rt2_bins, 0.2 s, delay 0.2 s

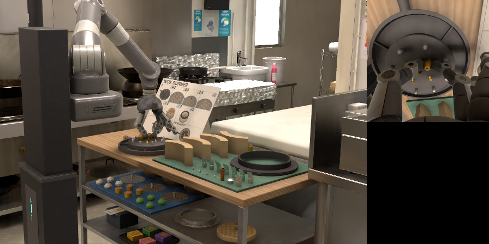R 498 308 61, 0 0 -100, 99 -13 0, 14, tips 0 -21 175, 30 114 166, 0 16 177, -30 114 165. Camera -743 -1751 632, 56 80 -21, 82 -57 1

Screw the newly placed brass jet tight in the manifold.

0 128 128 128 128 128 101 255 128 128 128 128 125 130 128 128 128 128 125 130
